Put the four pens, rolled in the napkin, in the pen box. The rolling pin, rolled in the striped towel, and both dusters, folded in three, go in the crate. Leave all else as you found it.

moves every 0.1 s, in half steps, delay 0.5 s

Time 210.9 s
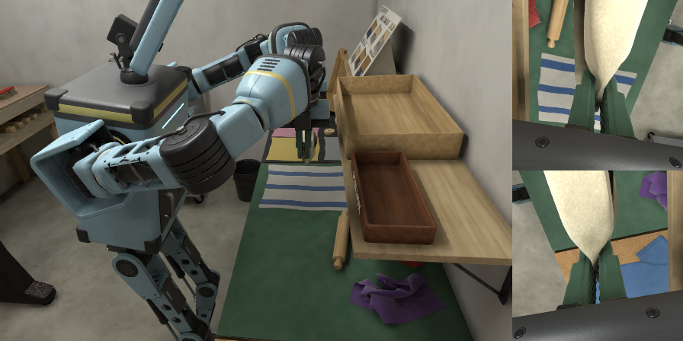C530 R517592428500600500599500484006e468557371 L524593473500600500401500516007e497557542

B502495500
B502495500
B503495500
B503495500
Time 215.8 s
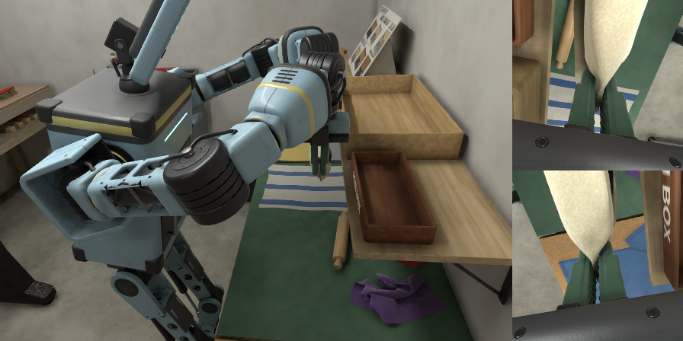C530 R522592408500600500599500484006e473557352 L530593453500600500401500516007e503557522

B502496500
B502496500
B502496500
B502496500
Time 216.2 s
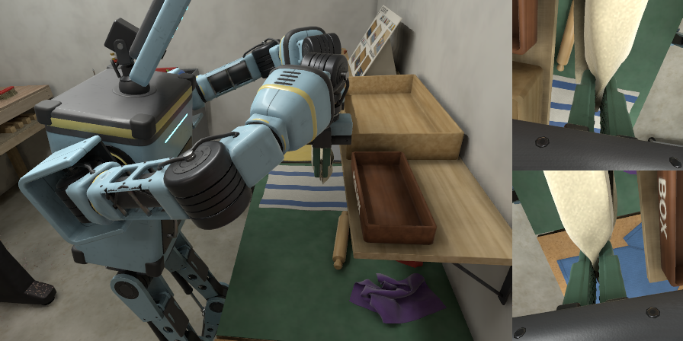C530 R523592406500600500599500484006e474557350 L531593451500600500401500516007e504557520

B502496500
B502497500
B501497500
hold
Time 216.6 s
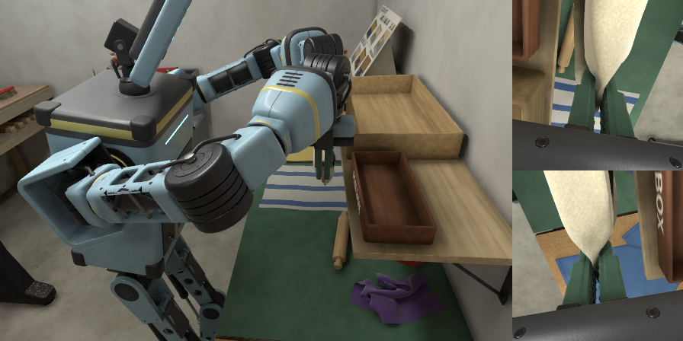C530 R524592404500600500599500484006e475557348 L531593449500600500401500516007e504557518

B501498500
B501498500
hold
B501499500
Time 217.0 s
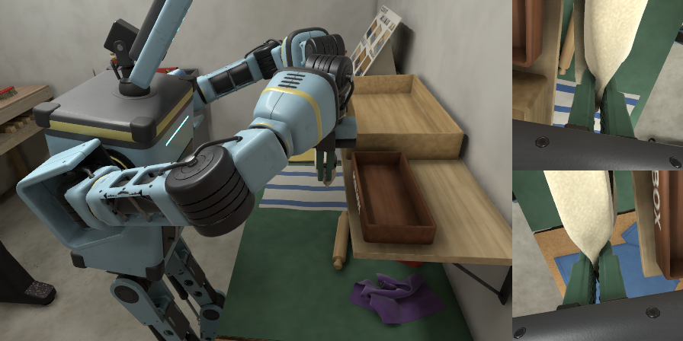C530 R524592402500600500599500484006e475557346 L532593447500600500401500516007e505557516

hold
hold
B500498500
B501497500
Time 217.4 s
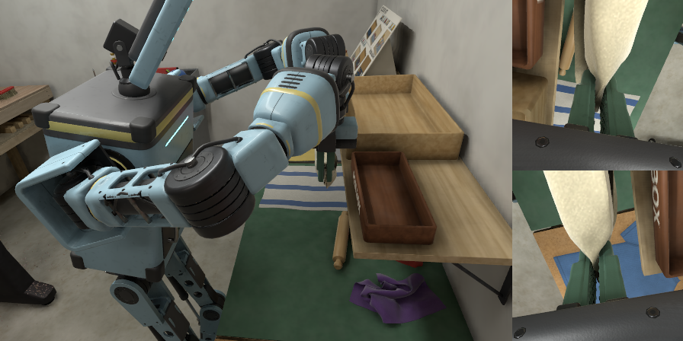C530 R524592402500600500599500484006e475557345 L532593446500600500401500516007e505557516

B501497500
hold
hold
hold
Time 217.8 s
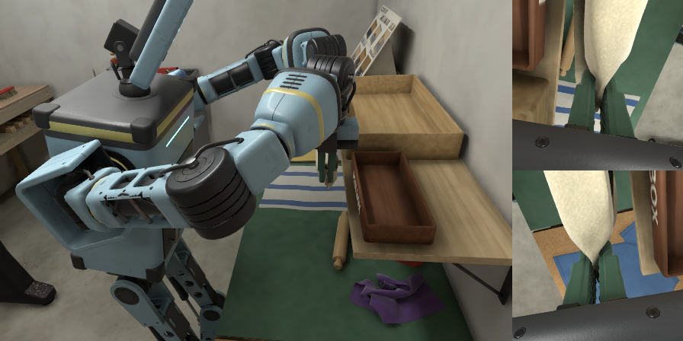C530 R525592401500600500599500484006e475557345 L532593446500600500401500516007e505557515

hold
hold
hold
hold
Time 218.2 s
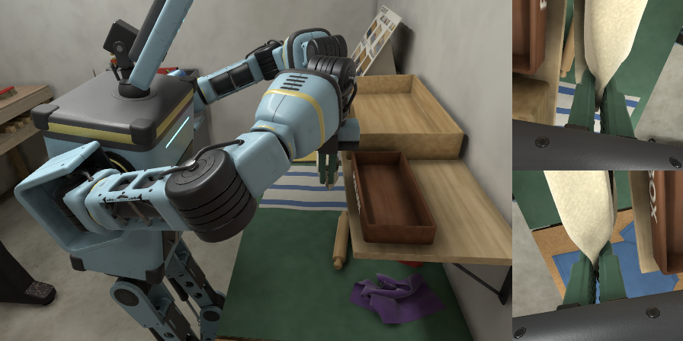C530 R525592400500600500599500484006e476557344 L532593445500600500401500516007e505557514

hold
hold
hold
hold
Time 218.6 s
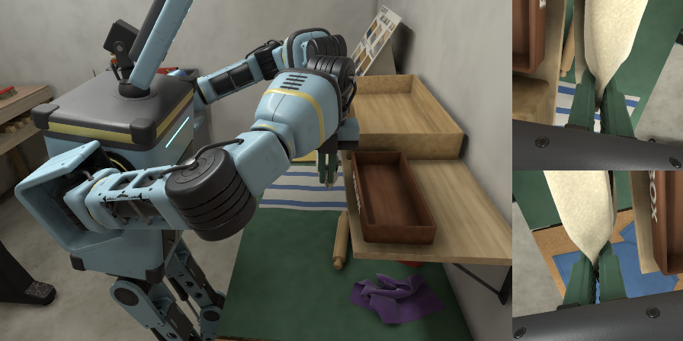C530 R525592400500600500599500484006e476557344 L532593445500600500401500516007e505557515

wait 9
R502500499 L502500499
R510502494499500498500 L509502495499500498500
R521506490500500497500 L521506490500500497500
R529508488499500496500 L530508485499500496500
R535510483499500496500 L534508481499500496500
R540510482500500494500 L540508482499500496500
R541510483499502493500 L541510483500502494500
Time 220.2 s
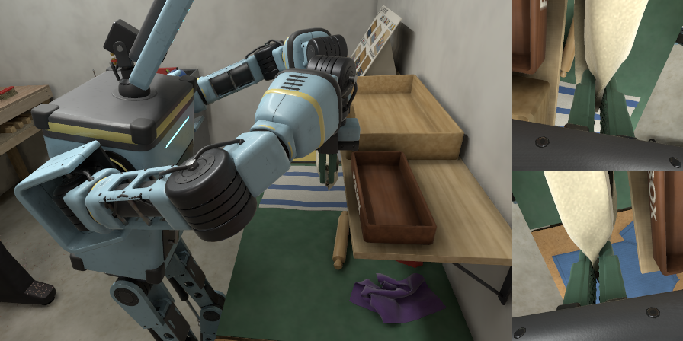C530 R526592400500600500599500484006e476557344 L533593445500600499401500516007e505557514

R541508486499502493500 L540510485499502493500
R539508488498500494500 L538508489498500494500
R539508490498500494500 L539508490498500494500
R539508493499500493500 L538508492499500493500
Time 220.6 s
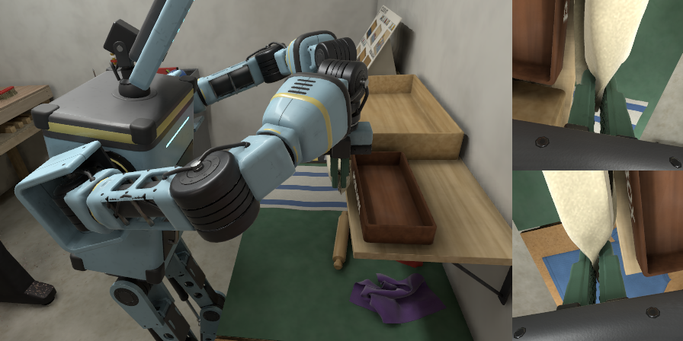C530 R533594397503600500599497484006e477559345 L540595442503600499401503516007e506558509

R539508493499500493500 L539506493499500493500
R536508493499500493500e506498513 L536506493499500493500
R529508497499500493500 L529508494499500493500
R520506496499500493500 L520508496498500494500
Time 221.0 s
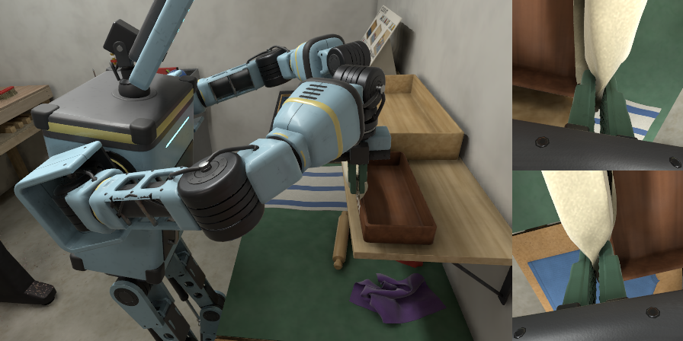C530 R542596394508600498598492484006e479560348 L549597439507600498402507516007e506560504

R510510499 L512510498
R503514500 L504514499e500500503
R500520500 L500518500
R502520499 L500518500
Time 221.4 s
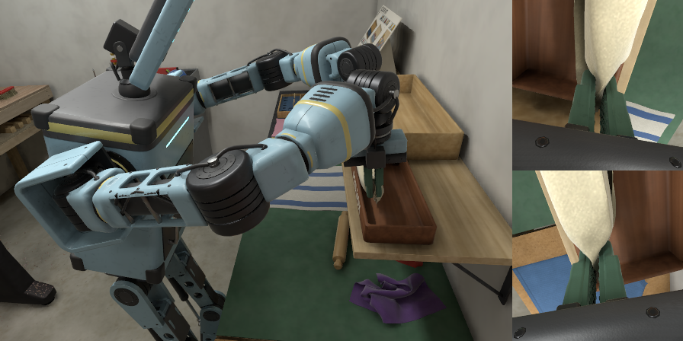C530 R550598393513599498598487484006e480561351 L557599438513599498402513516007e506561500

R502522499 L500522500
R500518500 L501518502
R502514499 L503516500
R504514499 L507514499
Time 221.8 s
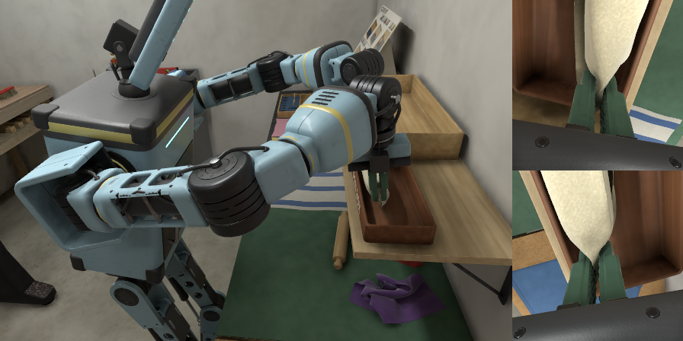C530 R550601393514599498598486484006e481562351 L558602437514599497402514516007e506561500

R510514499 L509514498500500497500
R514514498499500498500 L513514497
R516514497500500497500 L516512497
R516512497500500497500 L519512497
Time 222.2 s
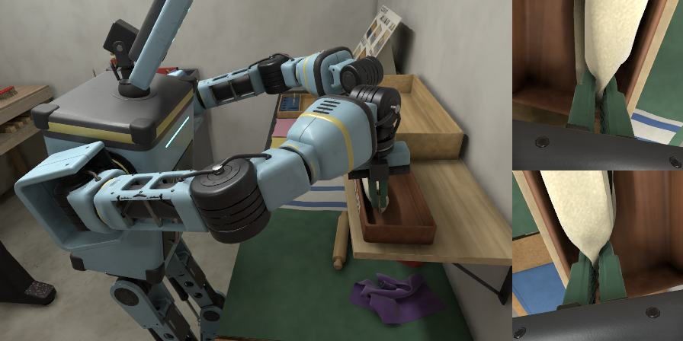C530 R551605393514599498598486484006e481564350 L558606437514599497402514516007e507563501

R517510496 L517512496500500497500
R519510497499500498500 L519510497
R519510497500500497500 L519508497499500498500
R516508497500500497500 L516508497499500498500
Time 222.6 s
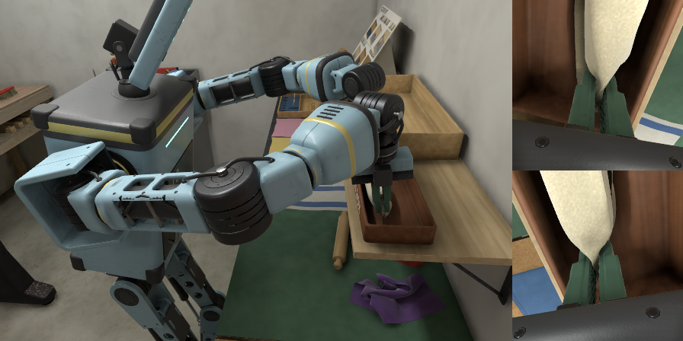C530 R553608392515599498598485484006e482566351 L561609437515599498402515516007e507565499

R513506497 L513506497500500497500
R510504499499500498500 L509504498
R506502500 L504502499
L503500500499500498500
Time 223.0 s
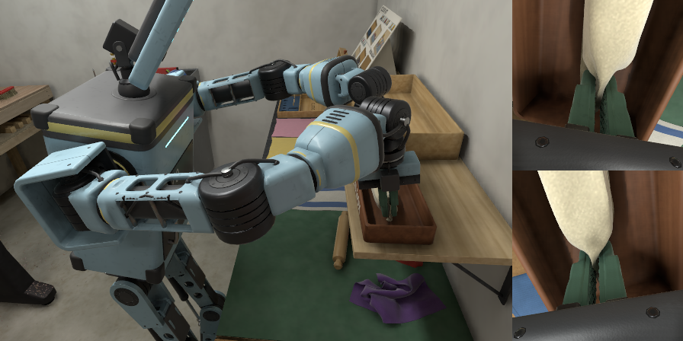C530 R557610392516599498597484484006e483567353 L565611436516599497403516516007e507567496

hold
hold
R503502497 L502502499
R504504499 L504504499
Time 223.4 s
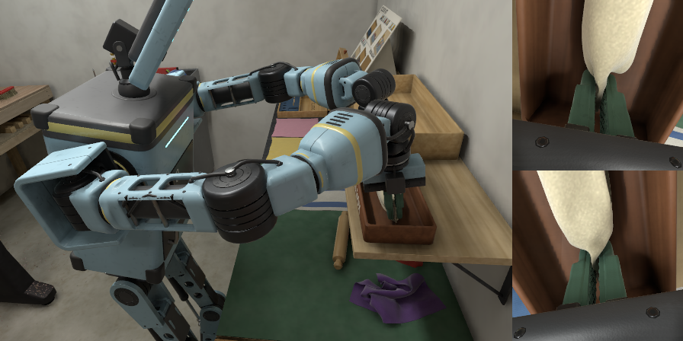C530 R559611391517598497597483484006e484568354 L567612436517599498403517516007e506568494

R506504500 L504504499
R506504500 L504504499
hold
hold
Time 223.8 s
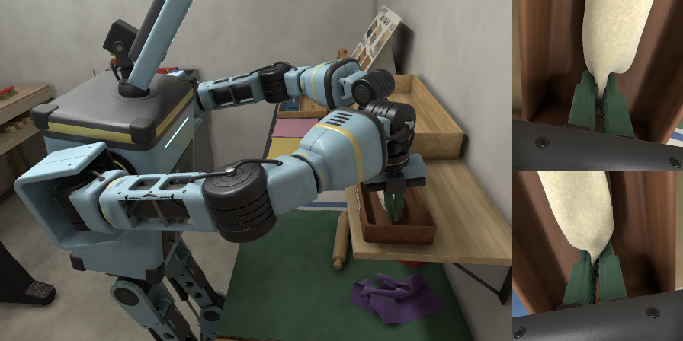C530 R560611391517598497597483484006e484568354 L567612436517598497403518516007e507568494

hold
R500502500500500500527 L501500502500500500525
hold
hold
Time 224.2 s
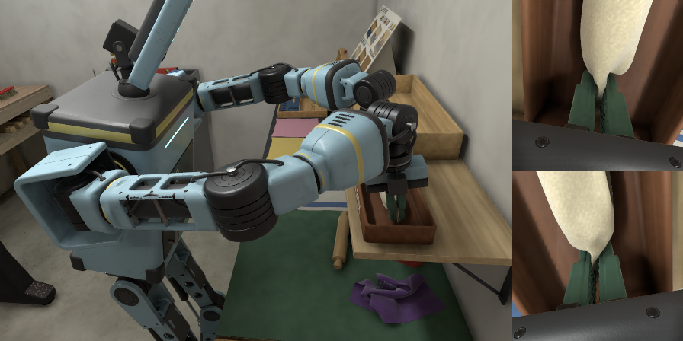C530 R560612391517598497597483484006e484568355 L568613436517598497403518516007e506568494

hold
R500500500
R499494498 L500494500
R499486498 L498486501
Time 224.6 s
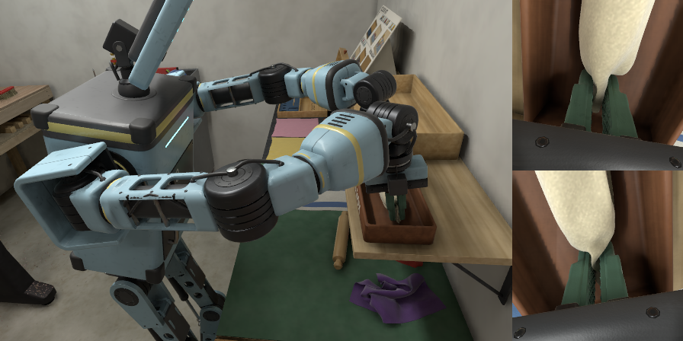C530 R560612391517598497597483484021e484569355 L568613436517598497403518516025e506568494

R497472497 L497474503
R496464495500500500503 L498464504500500500503
R495460494 L497458505
R495458494e494474500 L494460505501500502504
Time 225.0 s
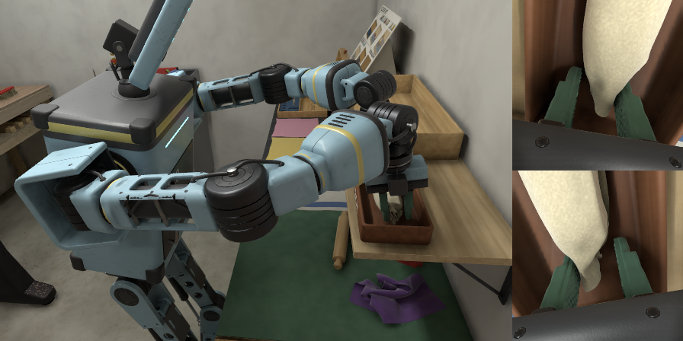C530 R560612391517599497597483484033e484568355 L568613436517598497403518516032e506568494

R494460492e493474498 L495462507e496476501
R491466492500500500510e492480497 L495466510500500500509e494476505
R488468489 L493466511e496478514
R484472487500500500510 L489474515500500500510e498484520
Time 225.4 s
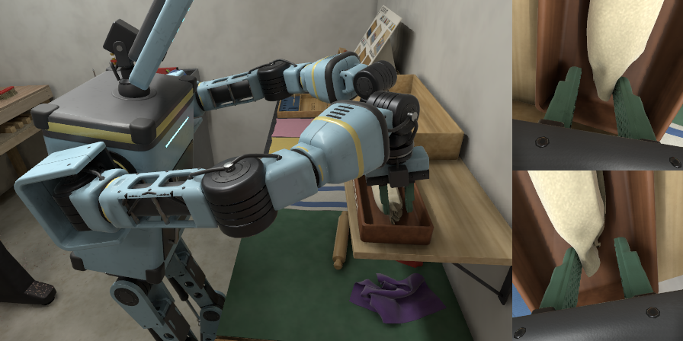C530 R560605390517598497597483484036e484565355 L567606437517598497403518516035e506565493

R481482484 L486482517
R480474483500500500509 L486474520500500500509
R480482483 L486482517
R484488487 L489490515
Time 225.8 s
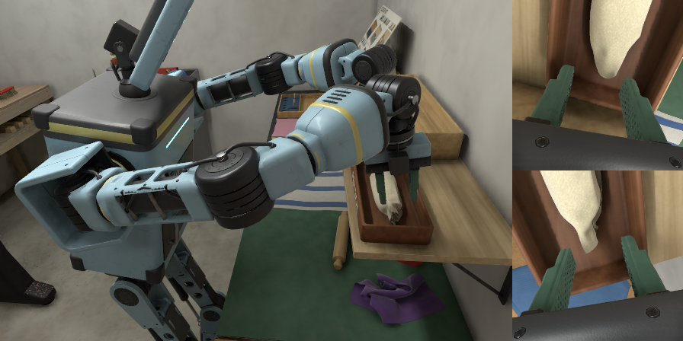C530 R558596388518598497597482484046e482560354 L566597439518598497403518516045e505560495

R492494494 L494494508
hold
hold
hold
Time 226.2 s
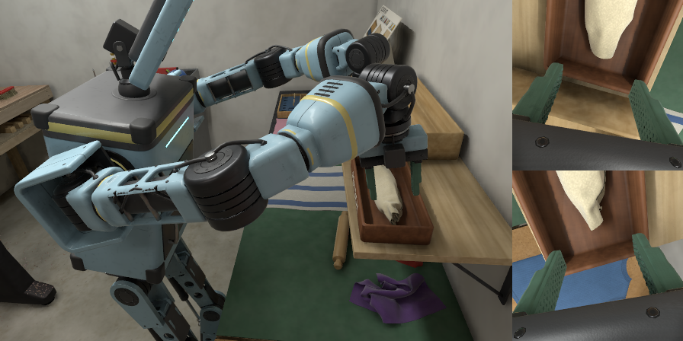C530 R554592385517598497597483484065e479559350 L563593442517598497403517516065e505557501

R486502493501502502500 L487500509501500502494
R470504483501504504503 L473502518501500504488
R458504475502504506500 L460502527501500507500
R453506472501504507500 L451504532501500507494
R445508466501506507500 L446504538501500507500
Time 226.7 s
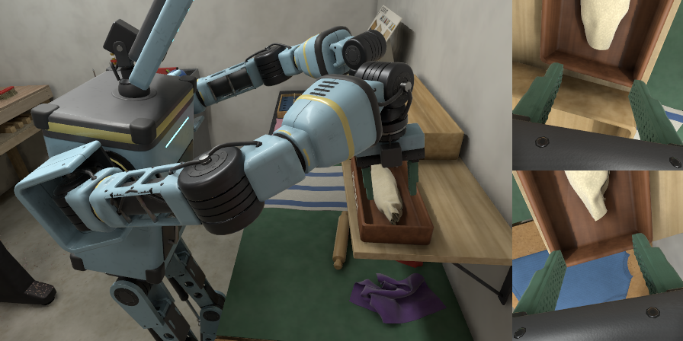C530 R553591384517599497597483484065e479558349 L562593443517599497403517516065e505557502

R439508465502506509503 L440506541501500507494
R435508464502506509500e459504448 L437506543502500509500e495498562
R434510462502506509500e454502450 L435506545502500509494e491498560
R436508462502506509500 L437504543502500509500e490500556
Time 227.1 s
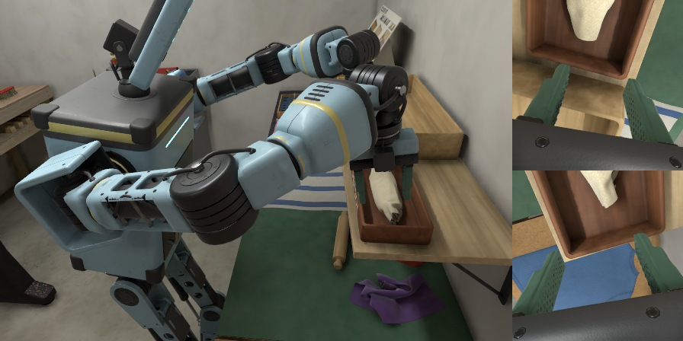C530 R545592379513599498597486481068e474559341 L554593448513599498402514516047e505557511

R440506464502506509503 L439502539501500510493
R446510470502506509500 L448506534501500510500
R454508474501506507500 L455504530502500509494
R463506479501504507500 L464502525
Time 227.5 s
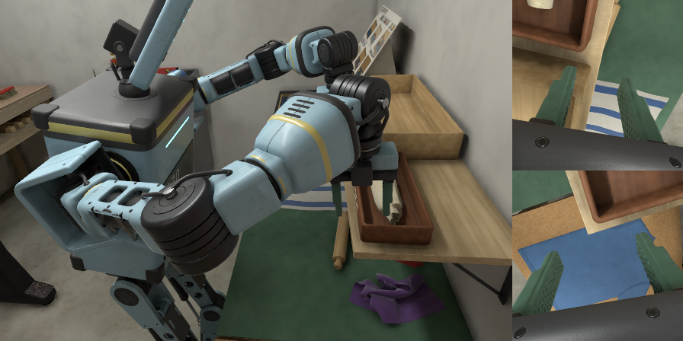C530 R533594372509600498597491477071e466561330 L543594456509600499402509516035e504558525

R473504484502504506500 L473502518502500506500
R486502493 L487502509
R496500498 L497502503500500503500
hold
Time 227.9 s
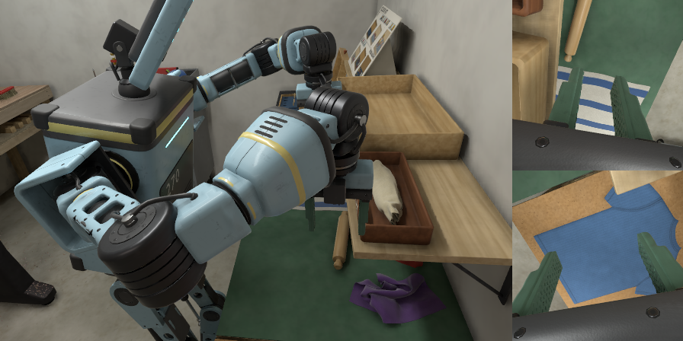C530 R521596365503600499596497472074e458563322 L530595464503600499401504516022e502559535

hold
hold
B500501500
B499504500
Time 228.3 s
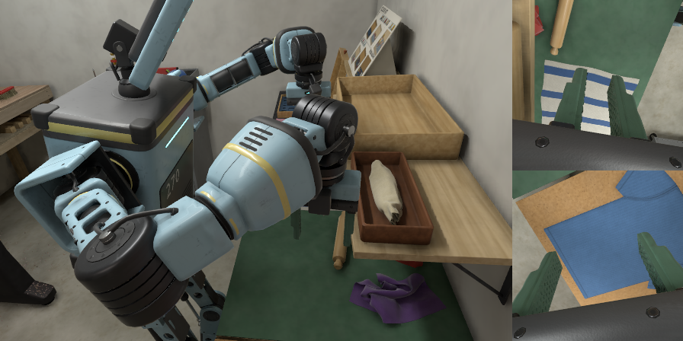C530 R516597362500600500595500470074e455564320 L526595467500600500401500516022e502559537

B498507500
B498510500
B497513500
B497516500
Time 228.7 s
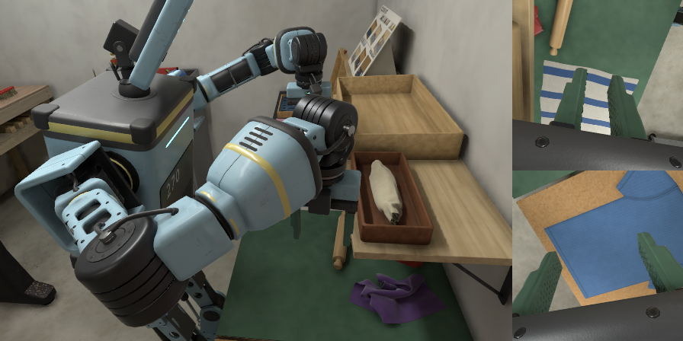C530 R516596362500600500595500470074e455564320 L526595467500600500401500516022e502559537

B496518500
B495521500
B495523500
B495525500
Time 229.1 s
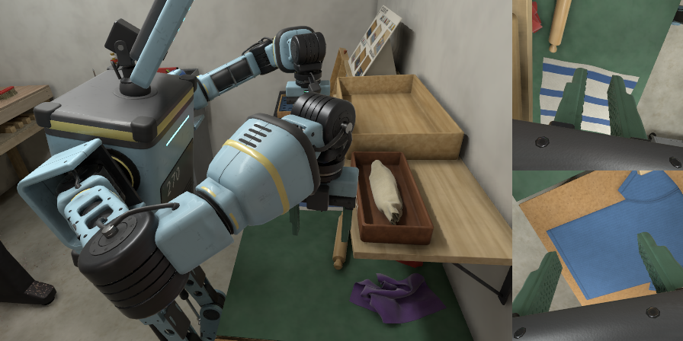C530 R516596366500600500595500470074e455564324 L525595471500600500401500516022e501559541

B494528500
L500500500 B493530500
B493532500
B493533500
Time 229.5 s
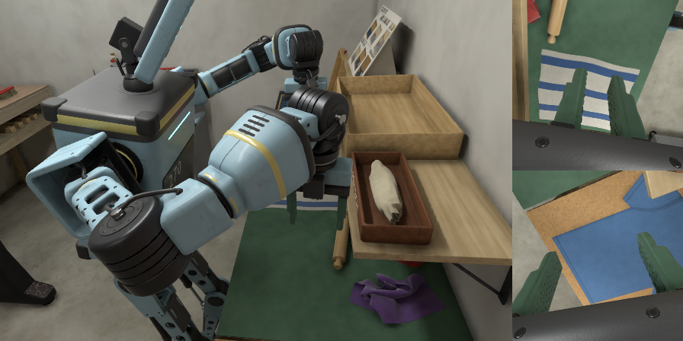C530 R515596375500600500595500470074e454564333 L525595480500600500401500516022e501559550

B492535500
B492536500
R500500500 B492538500
B492539500
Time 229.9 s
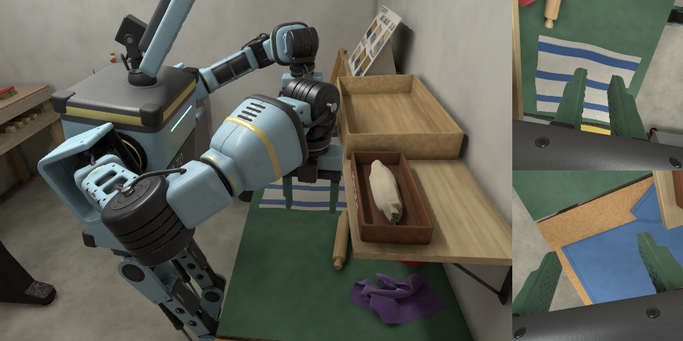C530 R514596388500600500595500470074e453564346 L524595493500600500401500516022e500559563

B491540500
B491540500
B491540500
B492540500
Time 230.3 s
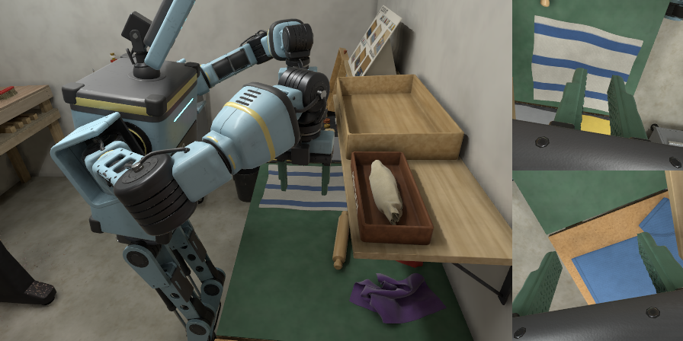C530 R513596404500600500595500470074e452564361 L523595509500600500401500516022e499559579

B491540500
B491540500
B491540500
B492538500
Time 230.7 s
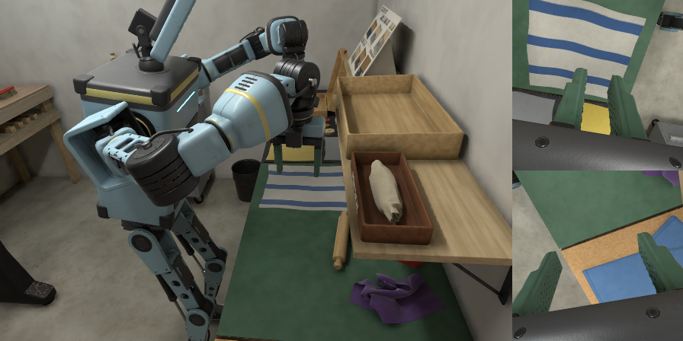C530 R512596422500600500595500470074e451564379 L521595527500600500401500516022e497559597

B492537500
B492536500
B492536500
B493534500
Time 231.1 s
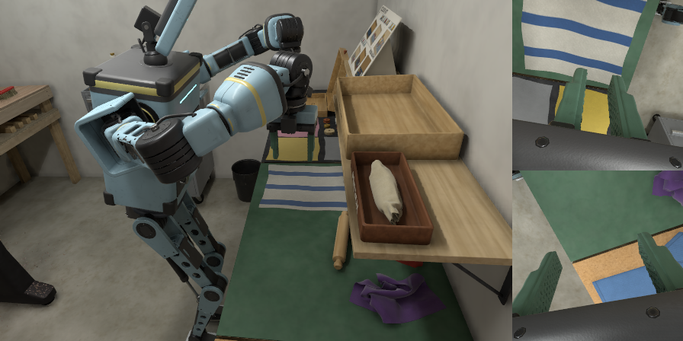C530 R510596439500600500595500470074e450564397 L520595544500600500401500516022e496559614

B493533500
B493530500
B494528500
B495526500
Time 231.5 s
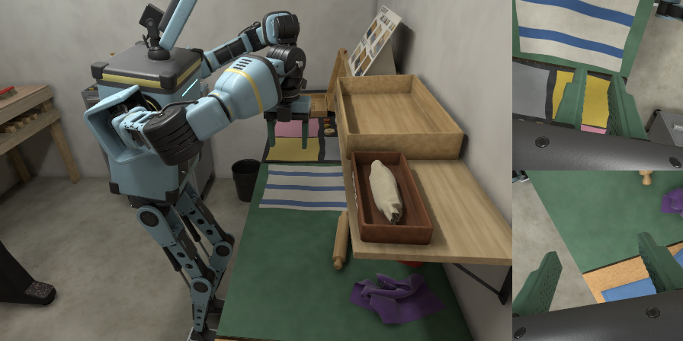C530 R509596455500600500595500470074e448564413 L519595560500600500401500516022e495559630

B495524500
B495522500
B496519500
B496516500
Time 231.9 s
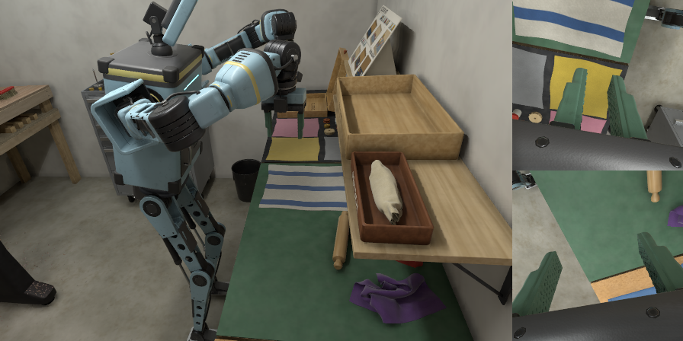C530 R508596471500600500595500470074e447564426 L518595575500600500401500516022e494559644

B497513500
B498511500
B498508500
B499505500
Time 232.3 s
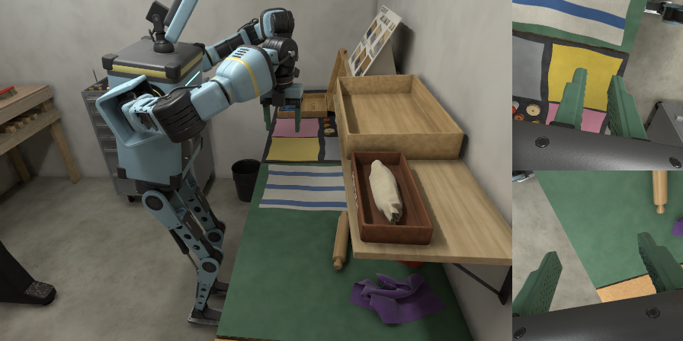C530 R508596479500600500595500470074e447564436 L517595584500600500401500516022e493559654

hold
hold
hold
hold
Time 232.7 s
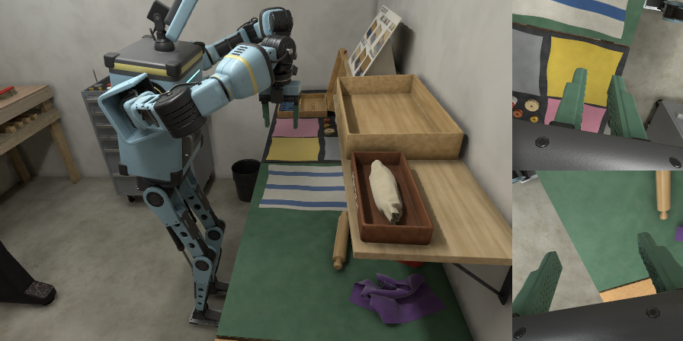C530 R507596484500600500595500470074e446564441 L517595589500600500401500516022e493559659

hold
hold
R502508499e506514498 L502508499e507516499
R503522500500500503500e515536495 L503520497500500503500e519538497
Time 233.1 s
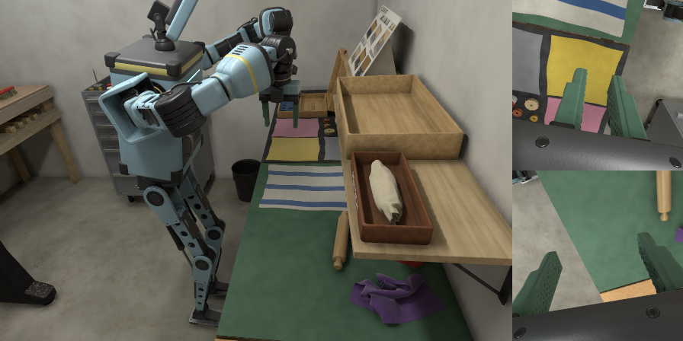C530 R507597484500600500595500470074e446564441 L517595589500600500401500516022e493559659

R503536500e523558493 L504536499e529558497
R504538499e525568489 L503540500501500502500e531568497
R502544499501500502500e524574488 L501544502e533574498
R498550501e522578489 L498548501500500500500e531580497
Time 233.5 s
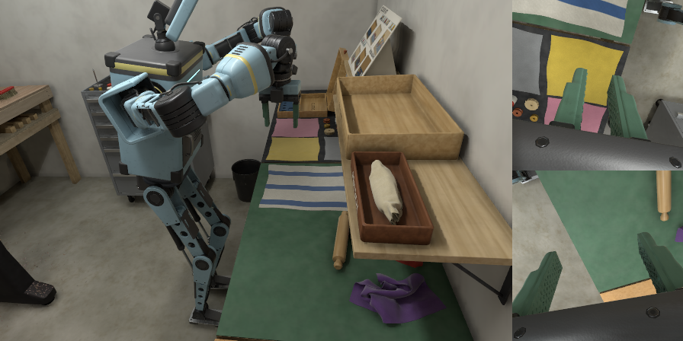C530 R507597484501600500595500470074e447565441 L517595589500600500401500516022e493560659

R497546500e519572492 L498546501e526574496
R499540498e515558493 L500540500e520562496
R500536500e513548494 L500536500e519554494
R498538501e512548495 L499540498e519558494
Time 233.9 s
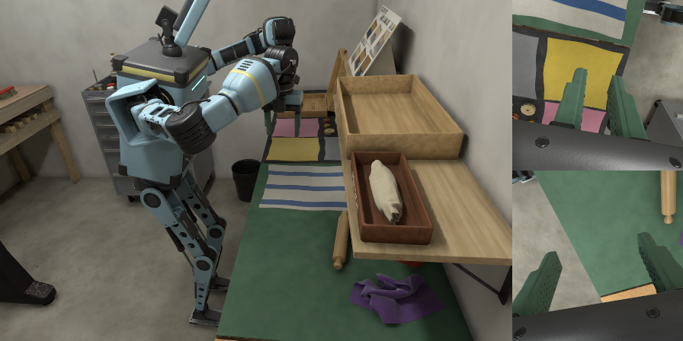C530 R508606484498600501595502470074e452579439 L518605589498600500401498516022e500574658

R498534501e509544495 L497536500e516554494
R500534500499500498500e506538495 L500534500e513546497
R500536500e506540495 L500538500e512544498
R500542500e506544495 L498542501e510546499
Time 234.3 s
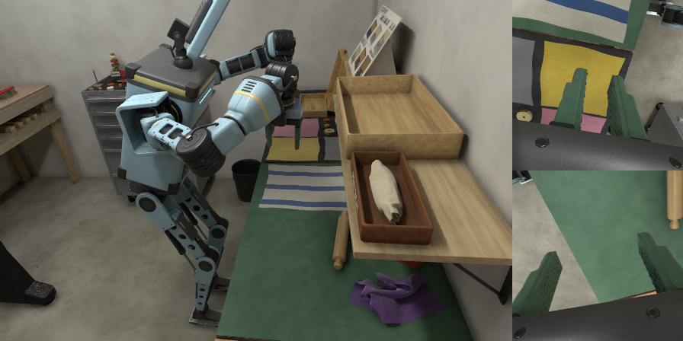C530 R508616484498600501595502470074e455593438 L518615589498600500401498516022e505589658

R500538500e505542496 L498538501e508542501
R500534500e502536496 L500534500499500498500e507536499
R497538500e502538496 L500538500e507540499
R497542500e502542496 L500540500e507540499
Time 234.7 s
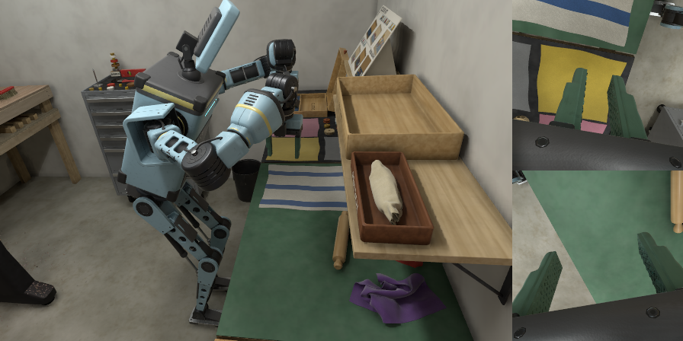C530 R508624484499600500595501470074e457602437 L518623589498600500401498516022e508600657

R500542500e503544497 L500542500e507542499
R501544502e503546497 L500544500e507544499
R500542500e503546497 L500542500e507544499
R500544500e502546496 L500544500e507544499
